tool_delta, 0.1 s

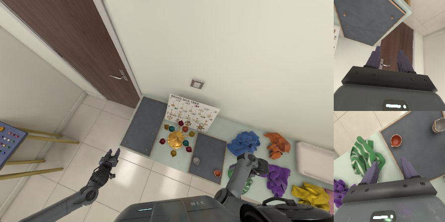R 494 903 -113, -19 95 -24, -78 -1 62, 62. L -370 839 20, -7 74 67, -100 0 -10, 47. Base. Head -6 69. Camera 1078, 0 93 36, 100 0 0

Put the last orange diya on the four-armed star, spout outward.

R495486506496500518500 L500500500 B500500500 E501500
